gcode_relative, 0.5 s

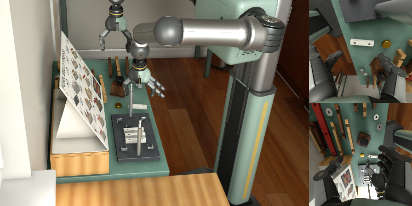R 415 -304 231, 0 1 -100, -96 27 0, 89, tips 0 -54 145, 23 52 147, 0 52 146, -23 52 146. L 365 -146 78, -10 -17 -98, 89 -45 -2, 89, tips 0 54 145, 23 -103 129, 0 -53 147, -23 -103 129. Base. Camera 1033 1304 1078, -38 -74 -55, -91 42 6

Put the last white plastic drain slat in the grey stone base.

T1 G91 G1 X0.3 Y-3.0 Z-8.9 A0.0 B0.0 C0.0 S89.0
T2 G91 G1 X2.1 Y-4.1 Z-15.6 A0.0 B0.0 C0.0 S90.0
